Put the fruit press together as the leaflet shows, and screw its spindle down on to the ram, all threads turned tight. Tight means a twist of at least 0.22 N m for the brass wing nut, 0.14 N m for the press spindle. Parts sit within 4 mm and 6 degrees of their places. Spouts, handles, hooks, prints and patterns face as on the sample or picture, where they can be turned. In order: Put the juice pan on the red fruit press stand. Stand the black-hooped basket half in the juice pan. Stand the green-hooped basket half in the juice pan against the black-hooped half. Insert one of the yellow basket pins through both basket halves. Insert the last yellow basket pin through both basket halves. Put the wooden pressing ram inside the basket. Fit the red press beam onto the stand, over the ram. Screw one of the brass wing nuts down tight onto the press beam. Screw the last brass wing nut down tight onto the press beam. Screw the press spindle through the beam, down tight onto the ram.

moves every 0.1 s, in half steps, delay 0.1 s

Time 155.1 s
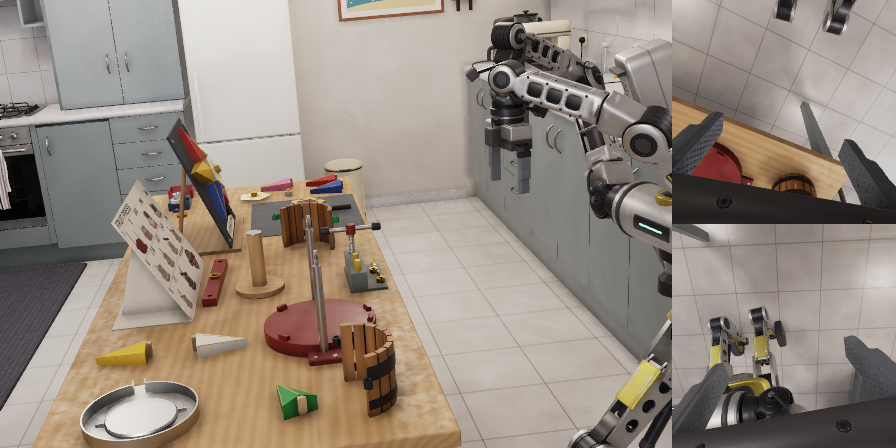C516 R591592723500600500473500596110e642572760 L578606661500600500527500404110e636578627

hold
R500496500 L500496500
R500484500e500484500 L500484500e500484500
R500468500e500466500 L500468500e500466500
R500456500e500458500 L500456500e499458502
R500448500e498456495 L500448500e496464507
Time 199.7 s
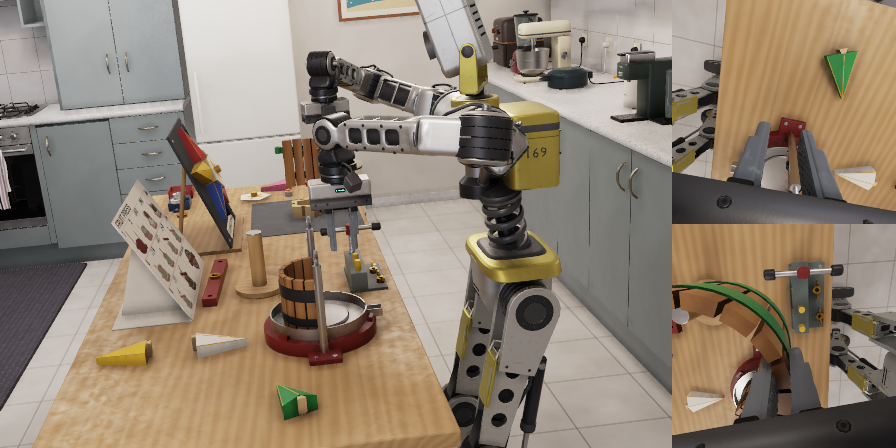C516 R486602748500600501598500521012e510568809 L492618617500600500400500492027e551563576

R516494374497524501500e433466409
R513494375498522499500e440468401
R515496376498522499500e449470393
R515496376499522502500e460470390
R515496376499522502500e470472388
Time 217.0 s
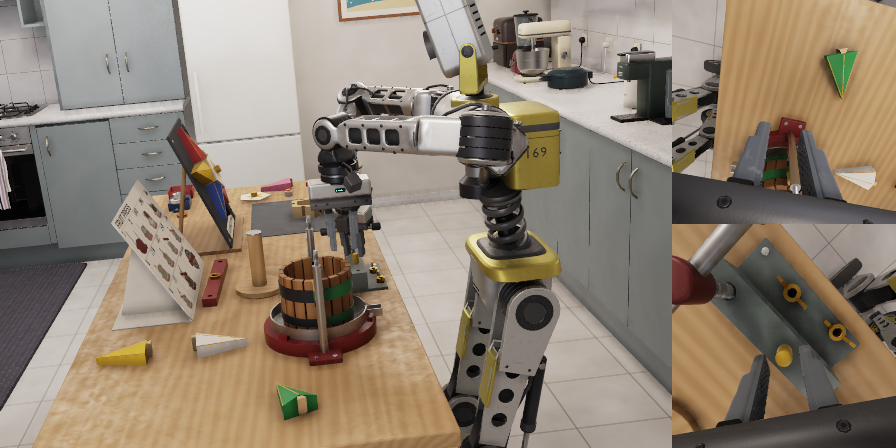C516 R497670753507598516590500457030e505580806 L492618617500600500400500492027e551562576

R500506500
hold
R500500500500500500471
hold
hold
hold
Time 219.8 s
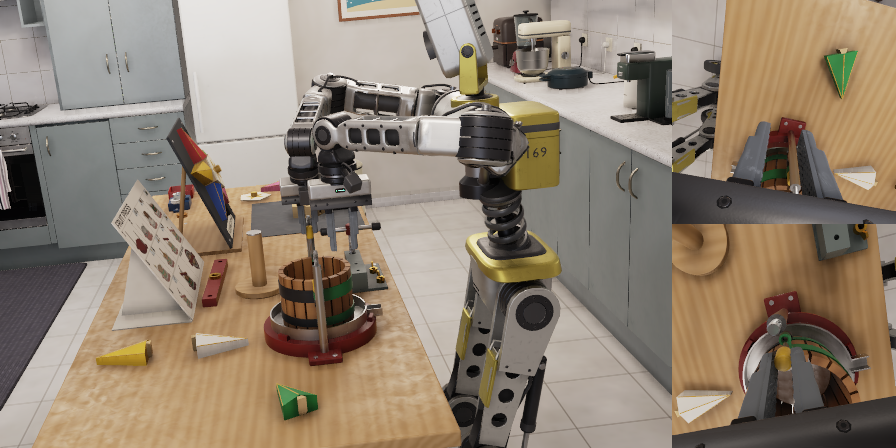C516 R472637705499598517600500508015e488568764 L492618617500600500400500492027e551563576

hold
hold
R502512501500498500500
R502524501
R501530503
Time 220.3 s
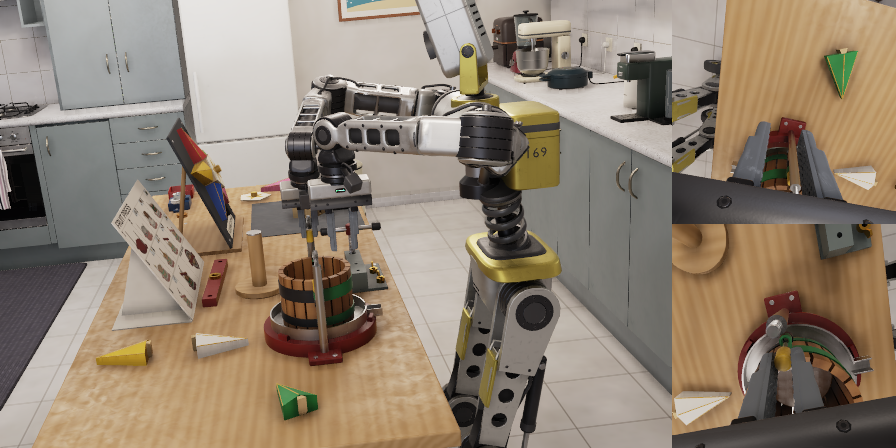C516 R472640705499598517600500509015e488569764 L492618617500600500400500492027e551563576

R500532500499500502500
R500532500
R500532500
R500530500
R500524500
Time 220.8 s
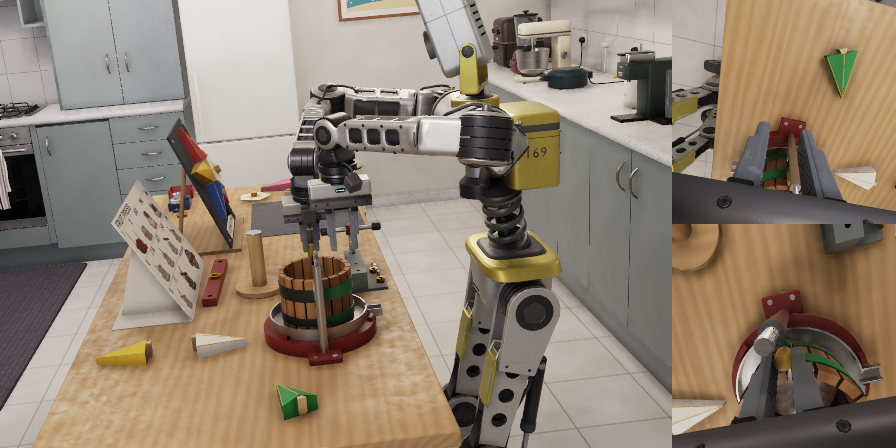C516 R472649705498599517600500509015e487574763 L492618617500600500400500492027e551563576

R500514500
hold
hold
R500502500500500500512
hold
hold
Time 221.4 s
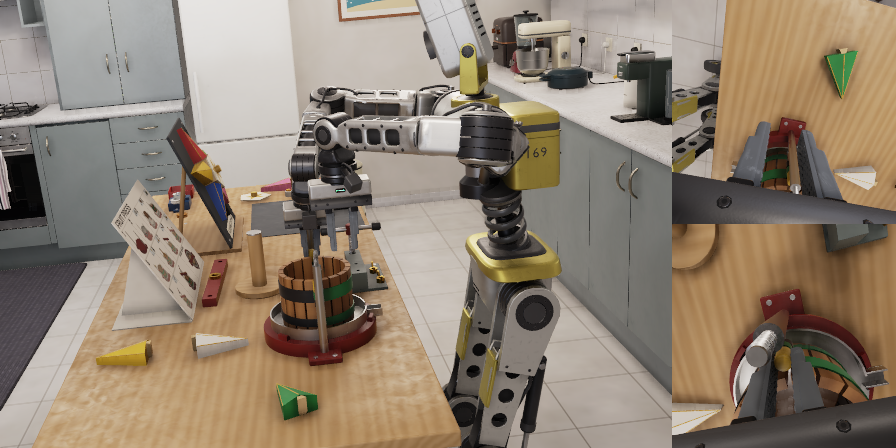C516 R472650705498598517600501509027e487575763 L492618617500600500400500492027e551563576

hold
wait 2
R500478500
R500454500
R500426500e507458508
R498404504500502500503e511442508
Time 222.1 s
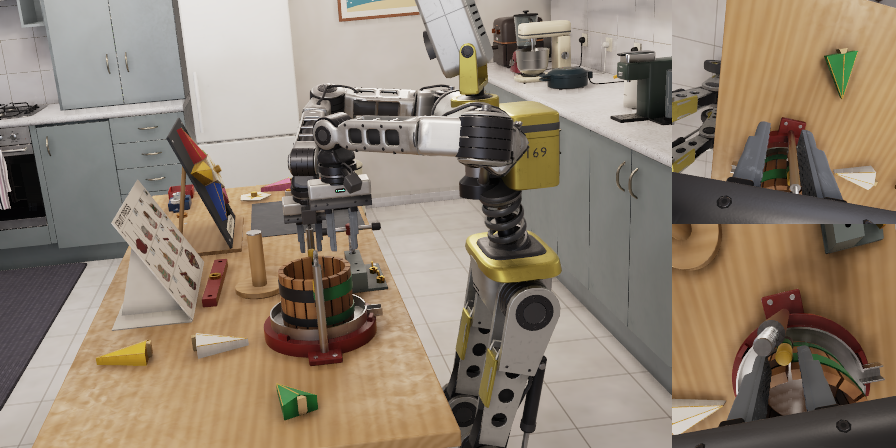C516 R472644705498599517600501509027e488569764 L492618617500600500400500492027e551563576

R490390515500508500500
R477396531497514501506
R457430554494526503500
R441472575491538504506
R430510587491544504500
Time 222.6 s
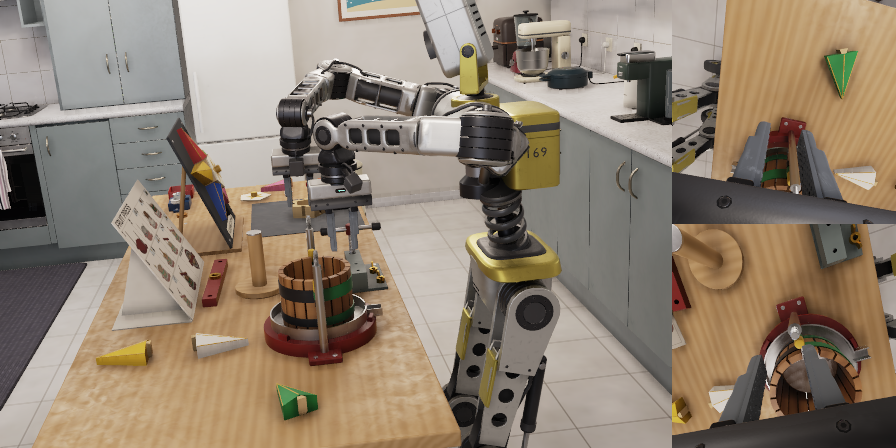C516 R465619714498599513600503493042e492560776 L492618617500600500400500492027e551563576

R427536593491546504507
R427548593491548504500
R428550591492548502506
R429548589492546502500
R432544584492542502503
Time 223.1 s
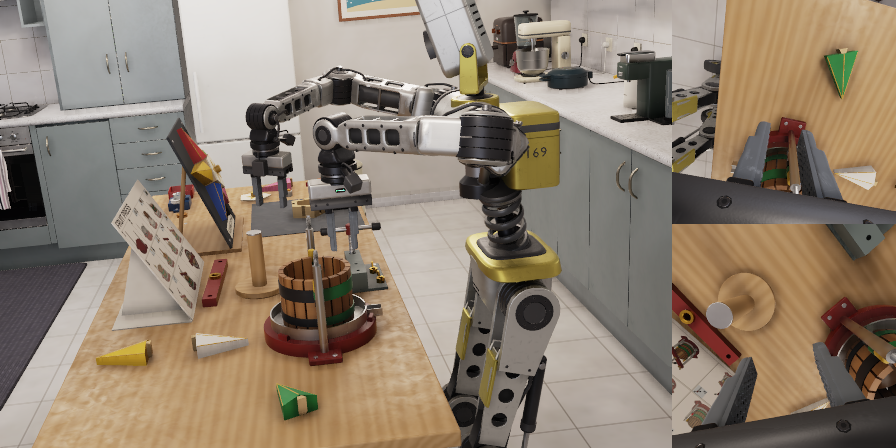C516 R445630739500600505586503450055e495569789 L492618617500600500400500492027e551563576

R444544570493534501500
R462544550496526500500
R480540525497514501500
R493536508
R500522500
